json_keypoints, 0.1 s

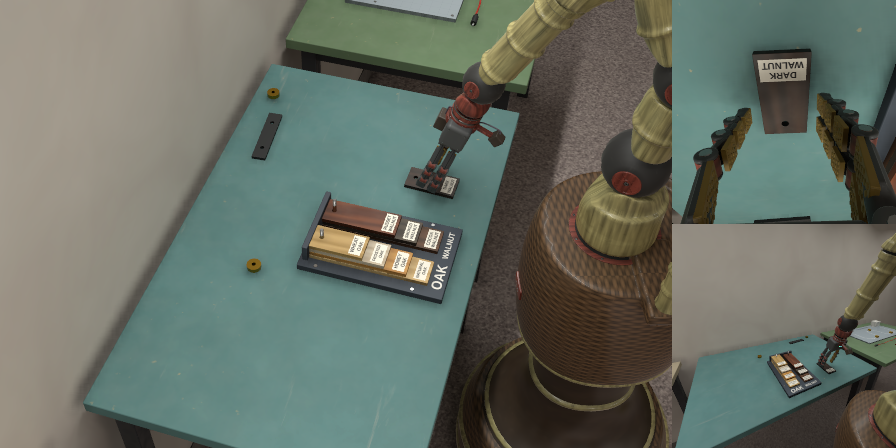R 383 -183 46, 28 -10 -96, 34 94 0, 70. Base. Camera 580 1215 1487, 1 -65 -76, -100 0 -1
{"arm": {"points": [349.5, -171.4, 160.4, 367.6, -225.4, 45.6, 397.7, -140.7, 45.7]}, "base": [0.0, 0.0, 0.000]}

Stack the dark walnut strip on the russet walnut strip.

{"arm": {"points": [350.6, -171.4, 147.3, 375.2, -206.5, 32.4, 391.9, -159.4, 32.5]}}
